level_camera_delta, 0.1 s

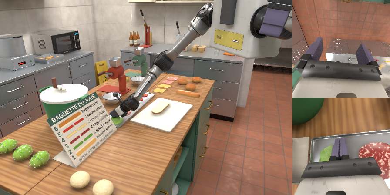R -228 704 1296, -76 58 29, 37 2 93, 2. L 284 68 522, -16 99 4, 53 5 85, 94. Base. Camera 732, 0 41 91, 100 1 0

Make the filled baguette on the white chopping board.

R502498501500500499498 L501500500 B500500500
